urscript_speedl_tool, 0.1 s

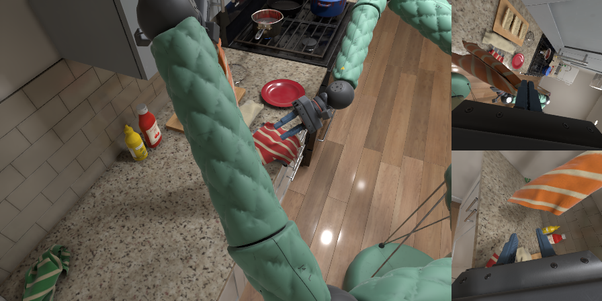R 121 694 652, -87 39 -30, -46 -87 20, 38. L -65 327 580, 17 65 74, 14 -76 63, 2. Base. Camera 1366, -6 76 64, 100 8 0

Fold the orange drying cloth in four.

speedl(in_tool([0.028, -0.035, 0.012, -0.31, 0.09, -0.64]), a=5) # right
rq_move(167) # right
speedl(in_tool([0.005, 0.011, -0.016, 0.00, 0.00, 0.00]), a=5) # left
rq_move(254) # left
set_base([0.000, 0.000, 0.00])
